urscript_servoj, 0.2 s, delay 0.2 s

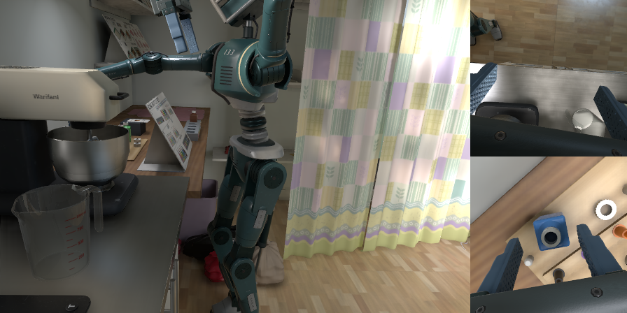R joints 89 27 -113 39 -85 66 57, 663 -360 980, 19 -17 -97, -68 -74 0, 62. L joints -13 141 6 76 -48 107 -30, 363 484 1326, -29 13 -95, 42 91 0, 110. Torso joints 495. Base. Camera 531 1241 1321, -34 -89 -30, -94 34 5
servoj([1.5455, 0.4730, -1.9647, 0.6780, -1.4828, 1.1498, 0.9861]) # right
rq_move(111) # right
servoj([-0.2329, 2.4608, 0.1065, 1.3289, -0.8465, 1.8731, -0.5295]) # left
rq_move(0) # left
set_torso([0.495])
set_base([0.000, 0.000, 0.0000])

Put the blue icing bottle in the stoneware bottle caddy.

servoj([1.4548, 0.4401, -1.9659, 0.6190, -1.4956, 1.0722, 0.9949]) # right
